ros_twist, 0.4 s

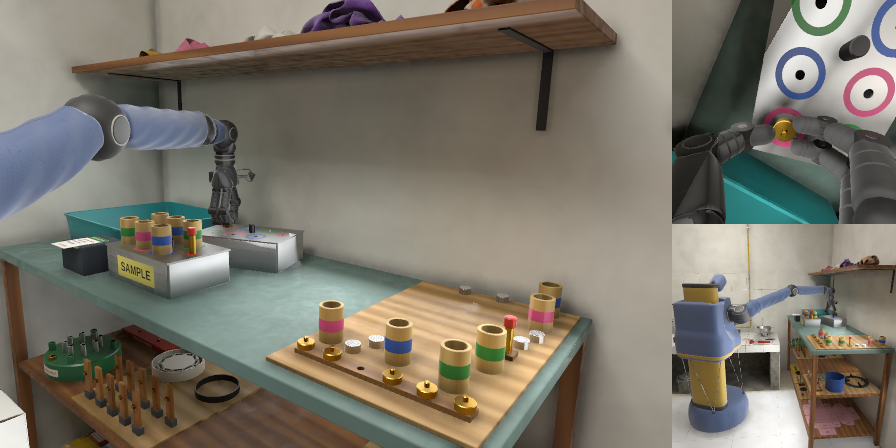R 856 -945 94, 4 -3 -100, -78 62 -5, 18, tips 0 -22 159, 15 19 160, -15 19 160. Base. Camera -521 -526 372, 85 -49 -19, -49 -87 2

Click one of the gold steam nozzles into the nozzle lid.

twist: {linear: {x: 0.004, y: -0.003, z: 0.022}, angular: {x: 0.00, y: 0.00, z: 0.00}}
gripper: {position: 0.003}
thumb: {thumb_x: 0.000, thumb_y: 0.000, thumb_z: 0.000}
index: {index_x: 0.000, index_y: 0.000, index_z: 0.000}
middle: {middle_x: 0.000, middle_y: 0.000, middle_z: 0.000}
cmd_vel: {linear: {x: 0.000, y: 0.000}, angular: {z: 0.000}}
